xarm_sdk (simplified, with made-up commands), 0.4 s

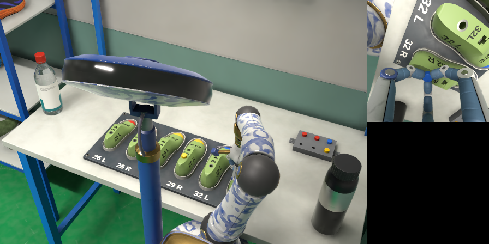R 304 23 90, -1 0 -100, 100 -1 -1, 14, tips 0 -15 131, 13 7 132, -13 8 131. Base. Camera -655 -212 1156, 69 32 -65, 42 -91 1
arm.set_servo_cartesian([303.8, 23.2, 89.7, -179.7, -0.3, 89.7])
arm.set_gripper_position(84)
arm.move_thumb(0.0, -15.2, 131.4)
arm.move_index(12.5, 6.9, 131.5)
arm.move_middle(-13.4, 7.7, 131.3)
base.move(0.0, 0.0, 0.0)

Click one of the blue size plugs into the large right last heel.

arm.set_servo_cartesian([303.8, 22.8, 84.8, -179.9, 0.2, 89.6])
arm.set_gripper_position(0)
arm.move_thumb(0.0, -4.6, 124.7)
arm.move_index(-2.0, -1.6, 119.8)
arm.move_middle(1.1, -1.8, 119.7)
